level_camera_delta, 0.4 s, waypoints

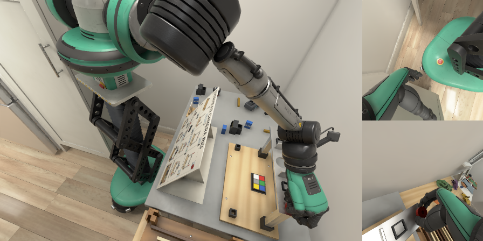R 313 466 141, 1 100 0, 27 0 -96, 22, tips 16 28 124, 24 64 125, 6 67 125, -10 41 57, -21 41 52. L -417 967 857, -46 76 -45, -65 -64 -41, 96, tips 15 12 123, 21 -106 124, 4 -106 125, -13 -107 122, -28 -104 102. Base. Camera 1484, 2 72 70, 100 -3 0

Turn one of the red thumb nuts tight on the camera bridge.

R501501500501600500485t501517495i499493498m500489496r500502498l500502499 L500500500t500500500i500500500m500500500 B500500500
